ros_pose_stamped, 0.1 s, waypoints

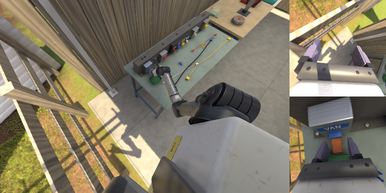R 432 -560 67, 68 -18 -71, -26 -96 0, 53. L 237 456 204, 77 8 -63, 39 -85 36, 89. Base. Head -57 69. Camera 191 -47 839, 20 -30 -93, -84 -54 0
right_pose: {position: {x: 0.4323, y: -0.5600, z: 0.0673}, orientation: {x: 0.916, y: -0.123, z: 0.379, w: 0.050}}
right_gripper: {position: 0.0530}
left_pose: {position: {x: 0.2369, y: 0.4559, z: 0.2038}, orientation: {x: 0.864, y: 0.265, z: 0.420, w: 0.082}}
left_gripper: {position: 0.0890}
base: {forward: 0.0000, left: 0.0000, turn_left: 0.000}
head: {pan: -0.999, tilt: 1.200}

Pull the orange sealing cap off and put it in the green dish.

right_pose: {position: {x: 0.4326, y: -0.5600, z: 0.0652}, orientation: {x: 0.916, y: -0.117, z: 0.381, w: 0.048}}
right_gripper: {position: 0.0540}
left_pose: {position: {x: 0.2355, y: 0.4548, z: 0.2013}, orientation: {x: 0.861, y: 0.269, z: 0.422, w: 0.086}}
left_gripper: {position: 0.0895}
base: {forward: 0.0001, left: 0.0004, turn_left: 0.000}
head: {pan: -0.996, tilt: 1.200}
